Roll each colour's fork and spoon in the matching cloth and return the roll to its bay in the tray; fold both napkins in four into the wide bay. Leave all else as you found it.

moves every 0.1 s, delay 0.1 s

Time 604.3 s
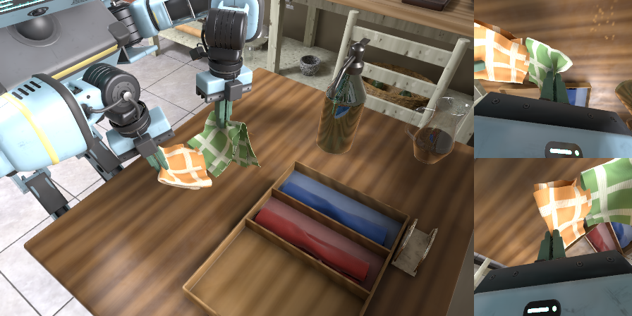C545 R461635378522597510588476540003e394584318 L493630404494599491584510553003e503583486

R499498504501513499500 L509498490501512497500
R500498504501513499500 L509498490501512497500
R500498505500512499500 L508499490501512497500e498495488
R500498505500512499500 L507499489502512497500
R500498505501512499500 L507499489502512497500
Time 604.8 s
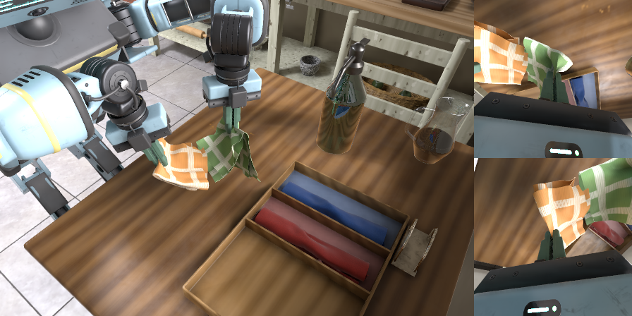C545 R461634380526597504595474518003e395582320 L497629399498600494595504532003e503583480

R500499505501512499500 L507499489501513497500
R501499506500512499500e504491507 L508499490501512497500
R502498506500512499500e504491507 L507499490501512497500
R502498506501512499500e505493508 L506499489501512497500
R502498506501512499500 L505499488501512497500
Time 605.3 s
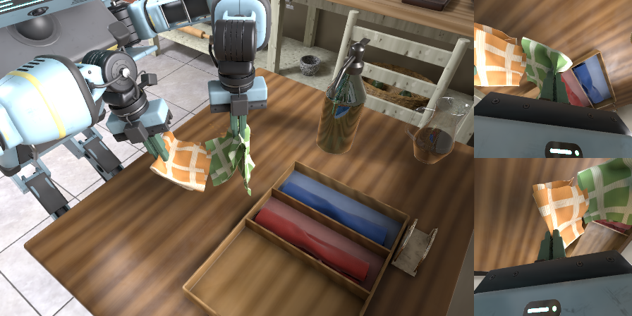C545 R461633383528596499596472495003e397578323 L501628393502600497600498509003e502582472

R503498505501512499500 L505498489501512497500
R503498505500511499500 L505498490501511497500
R502499505500510499500 L504499491501510497500
R501499504500508500500 L503500493501508498500
R501499502500505500500 L502500495500505499500
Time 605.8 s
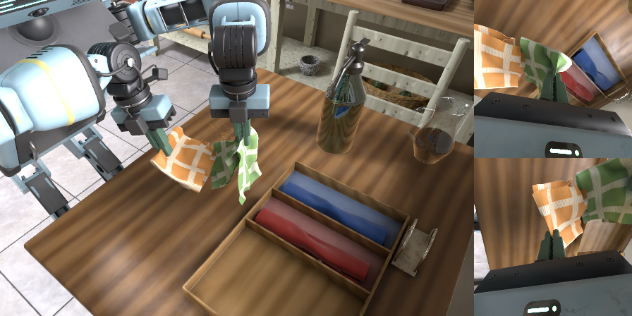C545 R462633386529596494592471475003e400575327 L504628387507600498599492488003e500582465

R501499501500503500500 L501500497500503499500
R500500501
hold
hold
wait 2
B501502496
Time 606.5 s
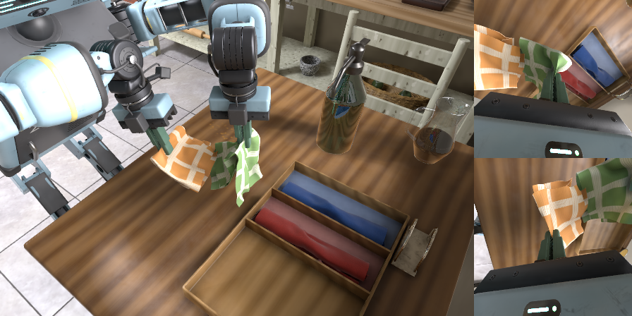C545 R463632387528596493591471472003e401574329 L504628386508600498598492485003e500582464

B503507486
L501500500 B507514472
B511521458
B515526448
B517529440
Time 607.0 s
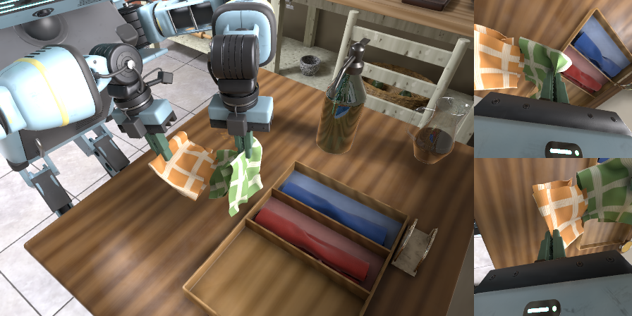C545 R463632381528596490588471463003e397574329 L505627376508600497596491475003e507582456

B517531437
B517531437
B516529441
B514524448
B511519458
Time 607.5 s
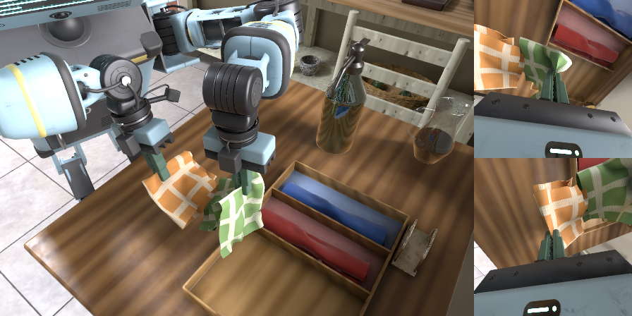C545 R464632367524596484577471443003e387574332 L503628353507600495588492453003e523582430

B508513472
B504507487
hold
hold
hold
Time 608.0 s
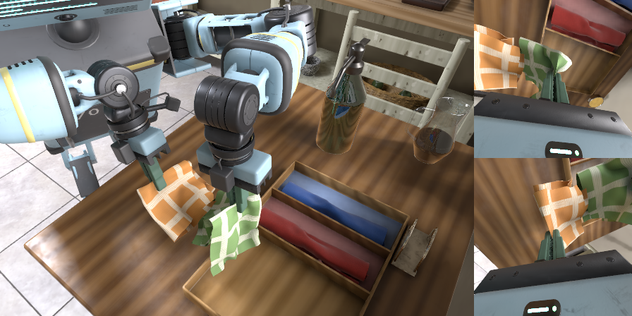C545 R463632363523596482573471438003e383574334 L501627345507600495584492447003e528582419

hold
hold
hold
hold
hold
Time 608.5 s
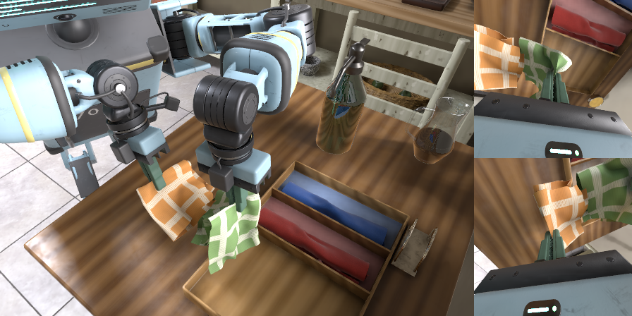C545 R463632363523596482573471438003e383574334 L501627346507600495584492447003e527582419

hold
hold
hold
hold
hold
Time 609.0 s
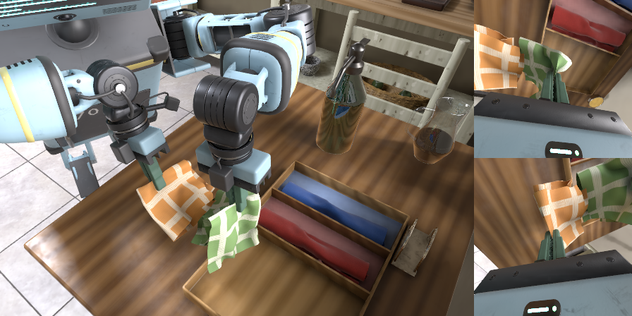C545 R463632363523596482573471438003e383574334 L501627345507600495584492447003e527582419

hold
hold
hold
hold
hold
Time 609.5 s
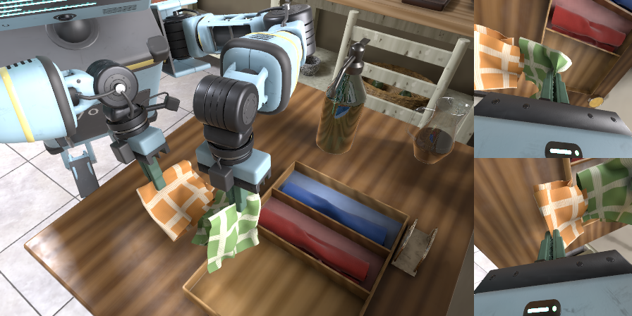C545 R463632363523596482573471438003e383574334 L501627345507600495584492447003e527582419

hold
hold
hold
hold
hold
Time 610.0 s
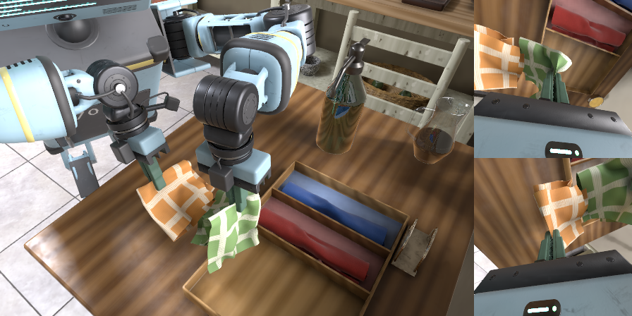C545 R463632363523596482573471438003e383574334 L501627345507600495584492447003e527582419

L500501500
R500501500 L501503500
R501502499 L501506499501500501500
R502504499 L502508498
R502505499501500501500 L502511498501500501500
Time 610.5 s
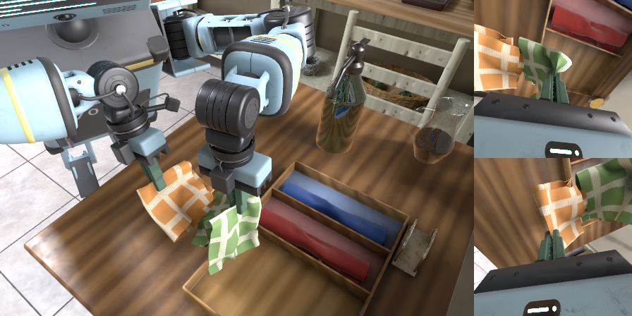C545 R463633362523596482573471438003e383575334 L501629345506600496584493447003e528583419

R502505498 L503514498501500502500
R503505498 L503515498501500502500
R503505498500500501500 L503515498501500502500
R503505498 L503515498502500502500
R503506498501500501500 L504514498502500502500
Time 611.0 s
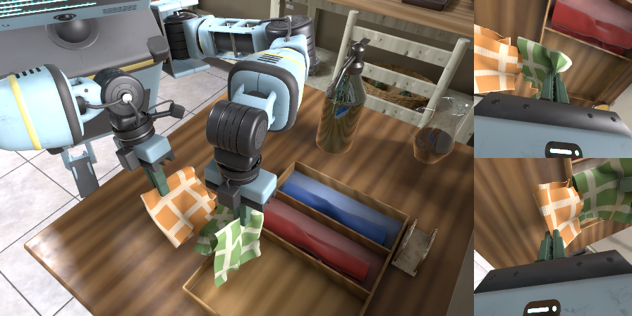C545 R464636361521596483574473438003e385577333 L503637344503600498585497447003e528587418

R504506497 L504514497501500502500
R505505496 L505514496
R506504495 L506512495
R507504495 L507511495
R508503494 L509511494501500500500
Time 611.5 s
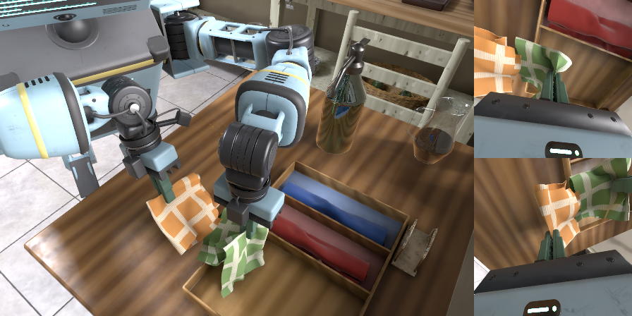C545 R467639359521597484574474438003e387579333 L505644342500600500585499447003e528592416

R509503493 L510510493
R510503492 L510509492500500500500
R511503492 L510507492
R512502491 L511505492499500499500
R512502491499500499500 L512505491
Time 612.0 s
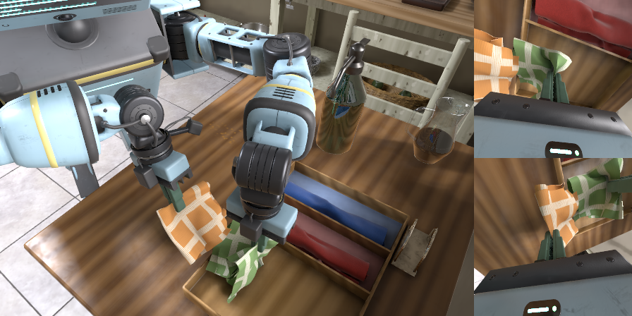C545 R473640355521597484574474438003e390581334 L511649338500600500585500448003e527595414

R512502491e506500503 L513504491499500499500
R512502490499500499500 L513503490498501498500
R512501491 L512503491
R511502491499500499500 L511503492499500499500
R510502492 L510502492499500499500
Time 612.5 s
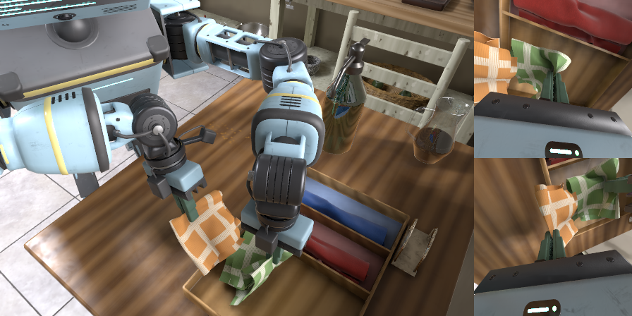C545 R479641350522596483574472438003e394583335 L518651333503600498585497447003e525596411

R508501494500500499500 L508502494499500499500
R505500496 L505501496
R503500498 L503500498500500499500
L501500499
hold
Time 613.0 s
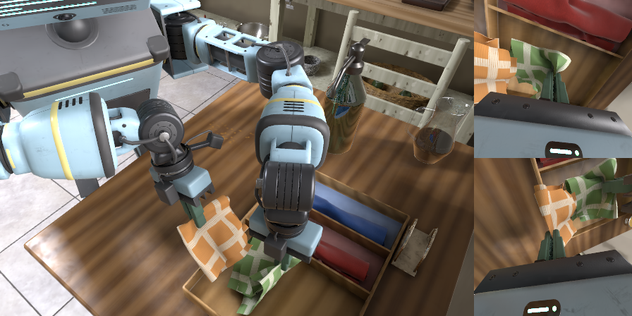C545 R483642348523596483573471438003e396584336 L521652330504600497585495447003e523597409

hold
L500500500
hold
R501500499 L501500499
R502501499 L502501499
R503502498 L503502498499499499500
R505502496499500499500 L505503496
R507503495 L507503495499499499500
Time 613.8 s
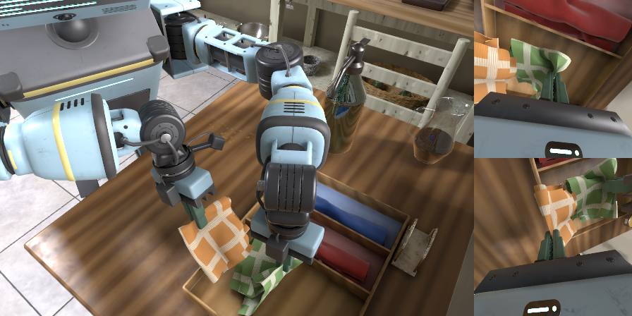C545 R484642347523596483573471438003e397585336 L522652330505600496585494448003e523597409

R509504494499500499500 L509504494498499498500
R510504493499500499500 L510505493498499498500
R510503493499500499500 L511505493498498498500
R510503493499500499500 L511505493498498498500
R510504493499500498500 L511505493498498498500
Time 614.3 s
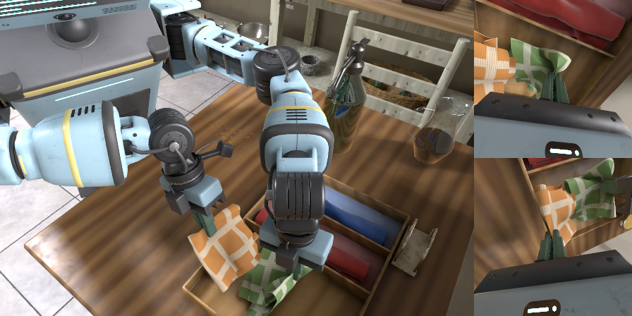C545 R488644344525595481573469439003e400587337 L527655326508599494586490451003e521599407

R510505493 L511505493498498498500
R510505493499500499500e507503504 L510506493498499497500
R510505493499500499500e506502504 L510507493498499497500
R509505493498500498500e505502503 L509507494498498498500
R509506493 L509507493497498498500
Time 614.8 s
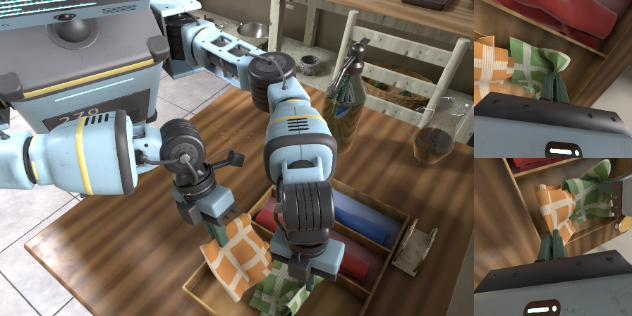C545 R494647340527594480572466440003e403590339 L533658322512599490587485454003e519601405

R508506494499500498500 L509509494497499497500
R508506494498500497500 L509508494497499497500
R508507494 L508509494498499497500
R508507494499500498500 L508509494498499497500
R508506494498500498500 L507509494497499497500
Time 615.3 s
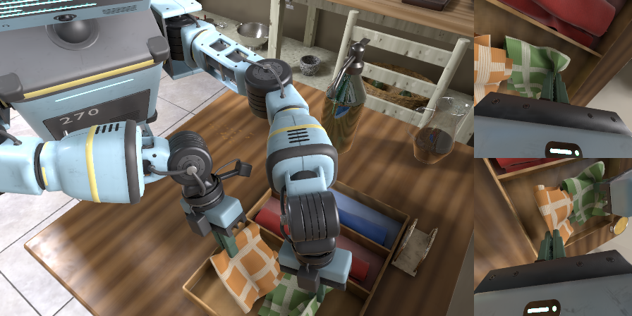C545 R499650337531592477571462441003e406592340 L538662319517598486588478457003e517605403

R507506495498500498500 L507508495497499498500
R505505496499501498500 L506507496498499498500
R504503497 L504505497
R503501498 L502503498
R501501499 L501502499
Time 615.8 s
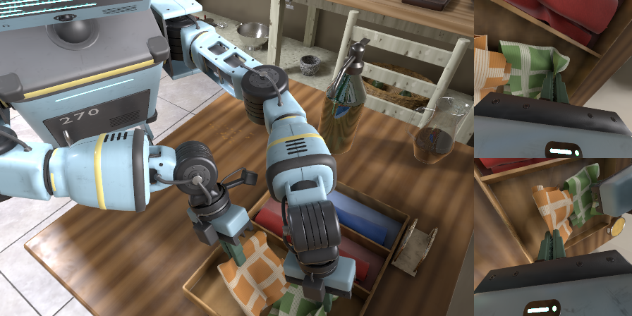C545 R502653334533591475569458441003e407595341 L541666316521596483588473460003e516607402

hold
hold
hold
L500500500500499500500
R500502500
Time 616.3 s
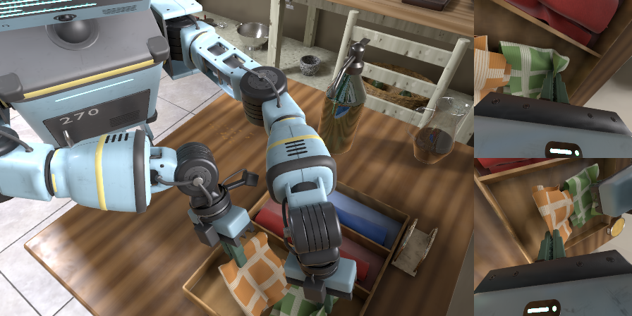C545 R502654334533591475569458441003e408595341 L541667316521596483588473460003e515608401

R500504500499500499500
R499506501
R499507501
R499509501499500499500
R499510501499500498500
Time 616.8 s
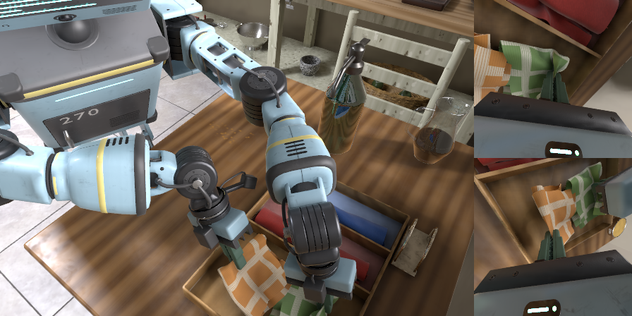C545 R502656334534590474569457442003e407596341 L541667316521596483588473461003e515608401

R498511501
R498510501
R499510501
R499510501e499501500
R499510501
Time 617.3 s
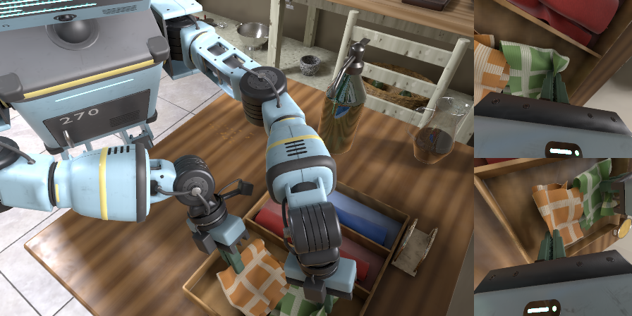C545 R501662335536589473568455442003e406599340 L541667316521596483588473461003e515607401

R499508500499500500500
R500507500
R500504501
R500503501
hold
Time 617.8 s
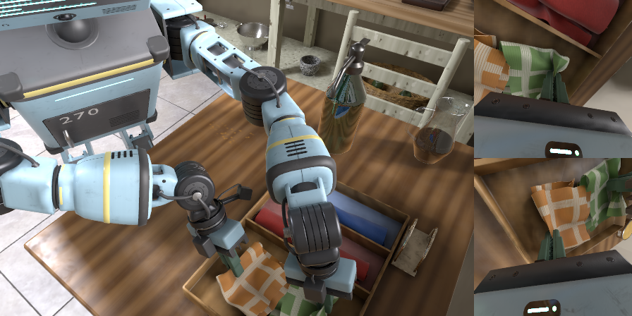C545 R501666335536589473568455442003e407600340 L541667316521596483588473461003e515607401

hold
hold
L500500500500500500515
hold
hold
hold
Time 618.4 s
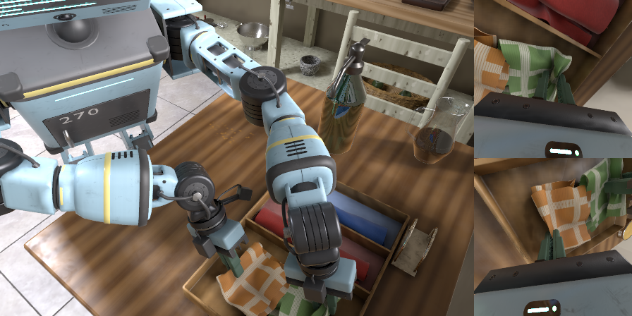C545 R501666335536589473568455442003e407600340 L541667316521596483588474461018e515607401

hold
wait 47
L501500499
L503500498499501499500
L504500497498501497500
L507500496498501496500
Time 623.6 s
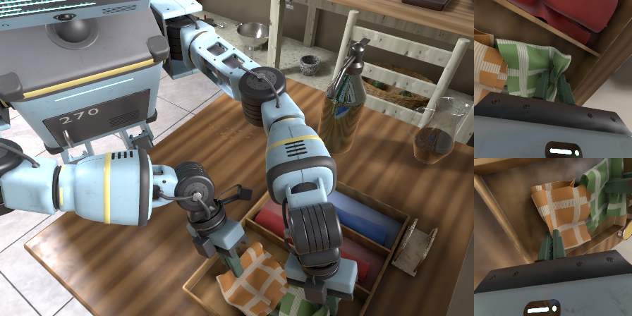C545 R501666335536589473568455442003e407600340 L542667316522596482587472460018e515608401

L509499494497502496500
L510499494497502495500
L509496495497501495500
L506492495497501496500
L505488496496501496500
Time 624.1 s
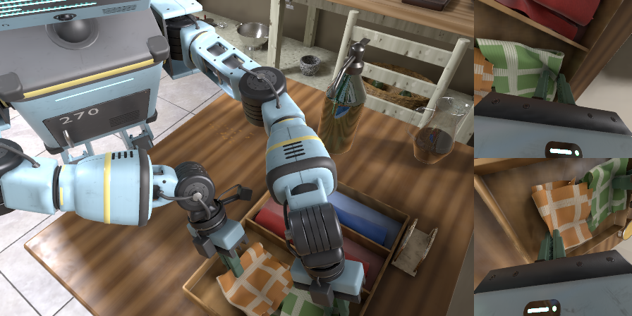C545 R501666335536589473568455442003e407600340 L547665313530592476584463460018e515608401

L504487498497500496500
L502488500
L501488501500501500500
L500487502
L499487504501501500500
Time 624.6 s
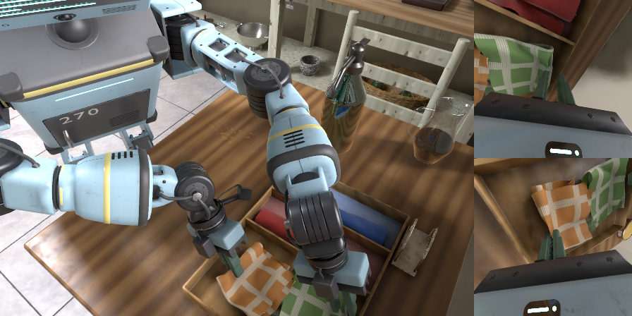C545 R501666335536589473568455442003e407600340 L548658312533590473582458460018e517604403

L498488504
L499488504501501501500
L500488504
L500488504501501501500
L499488505502501502500
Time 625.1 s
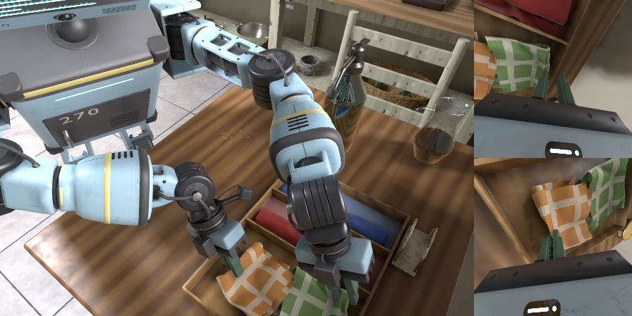C545 R501666335536589473568455442003e407600340 L548652315532591474581459458018e520600405

L498489507503501502500
L499490508503501502500
L499491509503501503500
L498490509503501503500
L498490509503501503500
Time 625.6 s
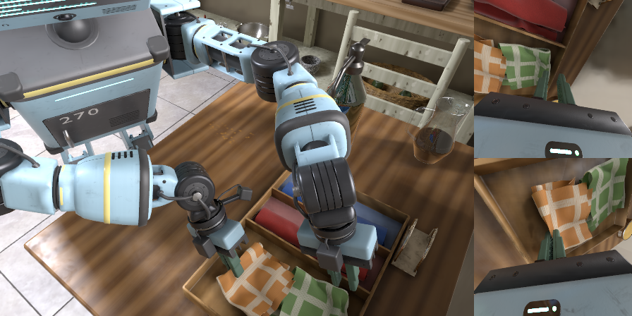C545 R501666335536589473568455442003e407600340 L547646319527594478582465455018e521596407

L499491508503501503500
L499491508502501503500
L500492507502501502500
L500494505502500502500
L499496503
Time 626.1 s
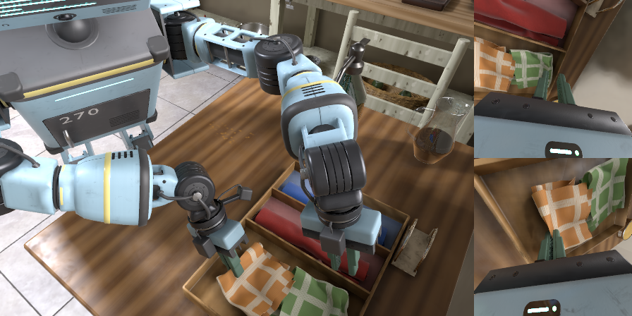C545 R501666335536589473568455442003e407600340 L546641323523596482583471452018e523594409

L499497502
hold
hold
hold
R500500500501500501500
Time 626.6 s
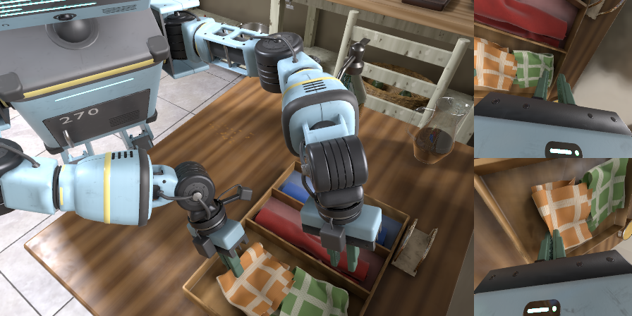C545 R501666335536589473568455442003e407600340 L546640324522596482583472452018e523593410

R500501500503500502500
R500502500504500505500
R500502500506500508500
R500502500507500509500
R500502500506500508500
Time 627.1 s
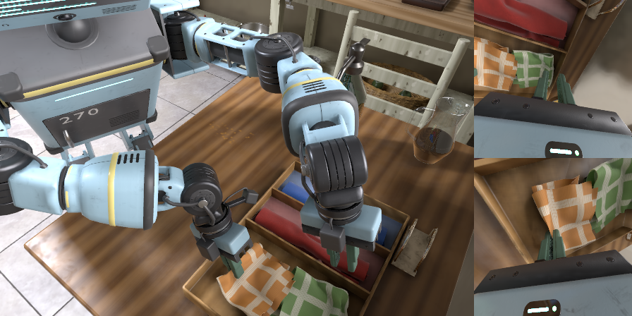C545 R501667335527594480572466440003e409602342 L546640324522596483583472452018e523593410

R500501500504501506500
R500501500503501504500
hold
R499500500
hold
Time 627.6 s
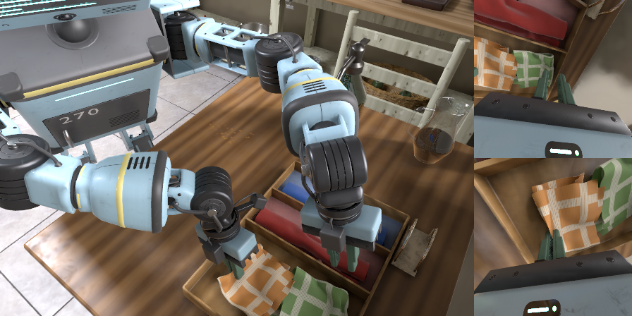C545 R501667335519597485574476437003e414604346 L546640324522596483583472452018e523593410

hold
hold
R500500500500500500510
R500500500500500500513
R498499501
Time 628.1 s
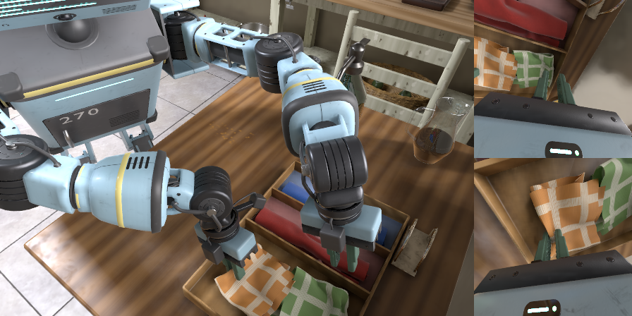C545 R501667335519597485574476438016e414604346 L546640324522596482583472452018e523593410

R497499502500500500512
R497499502
R497500503500500500504
R498500502
hold
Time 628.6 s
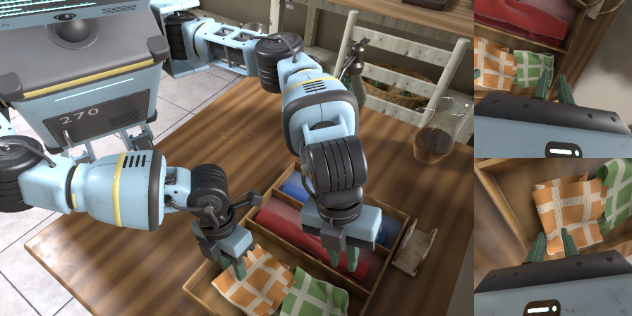C545 R499667336520597485574476438032e412604344 L546640324522596482583472452018e523593410

hold
R499498500
R499497500
R499494501
R499492501
R499489501
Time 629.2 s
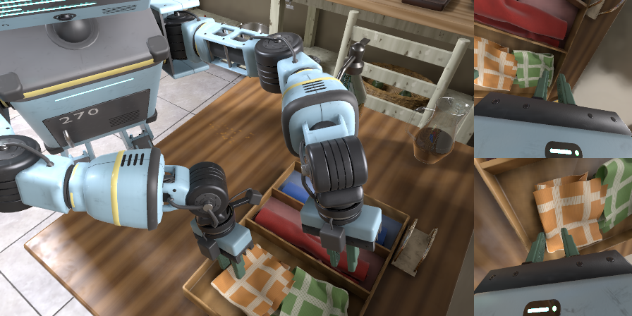C545 R499665336519597485574476438032e412603344 L546640324522596482583472452018e523593410

R499486501500500500503
R498485501501500501500e500489501
R497485501501500502503
R496484500501500502500
R496485501502500502500
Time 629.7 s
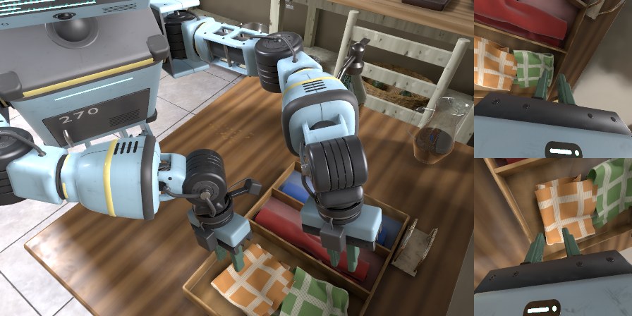C545 R498658337518597486574477437036e411598344 L546640324522596482583472452018e523592410

R496484500502500502500
R495484500502500502500
R495484499502500502503
R496485499501500502500
R496486500501500502500
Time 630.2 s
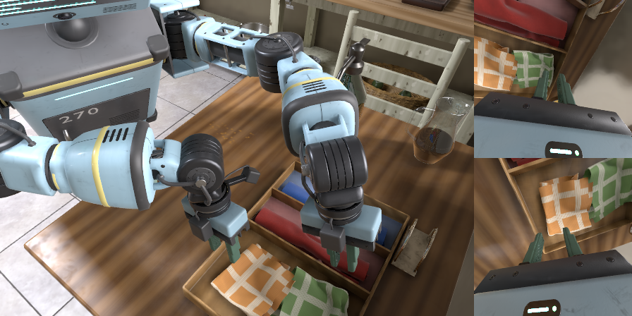C545 R495649337515598489575482437039e410594344 L546640324522596483583472452018e523593410

R497486501501500502500
R497488500501500502500
R497491500501500501500
R498494500
R499496500
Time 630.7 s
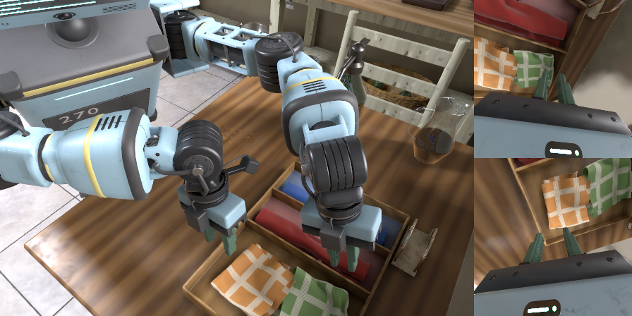C545 R493642337511599491576486437039e410591344 L546640324522596482583472452018e523593410

hold
hold
hold
R499499500501500501504 L500499501500501501504
R498497501501500501513 L499497501501501501516
R496495502e497493499 L499494502
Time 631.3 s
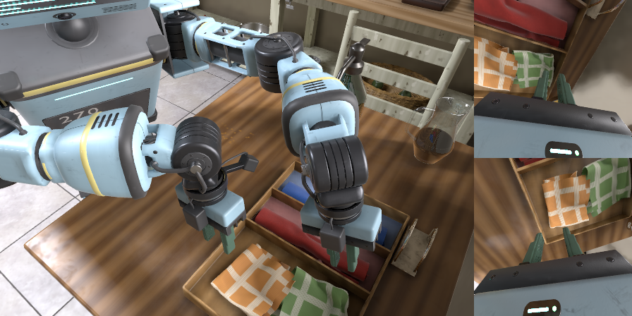C545 R493641337511599492576486436043e410590344 L546640324521596482583473451019e523593410

R493492502500501500515 L498491504501501501520
R490488503501502501500 L497487506e502489505
R488486505501501501517 L497484506501502501526
R487486505501501501500 L497484507502502501500
R487485505501502501517 L497484508502502502527
